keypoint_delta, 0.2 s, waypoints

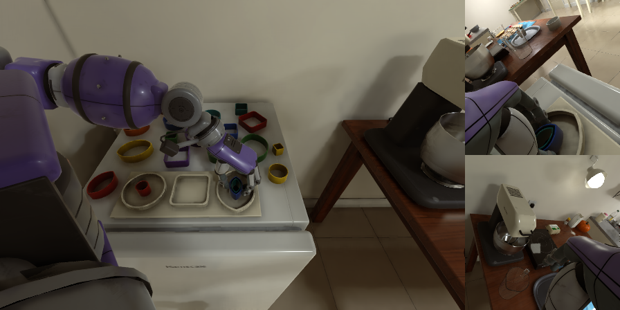R 408 -23 1, 0 100 0, 76 0 65, 96, tips 15 -12 123, 21 106 124, 4 106 125, -13 107 122. L 10 374 271, 0 100 -1, -97 0 23, 29, tips 14 -22 124, 24 -66 126, 6 -65 126, -10 -43 56. Base. Head 50 45. Camera 403, 0 70 71, 100 0 0

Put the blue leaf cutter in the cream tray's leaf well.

L500498500496501501504501499t500501500i500497500m500497500r500500500 B500500500 E499500
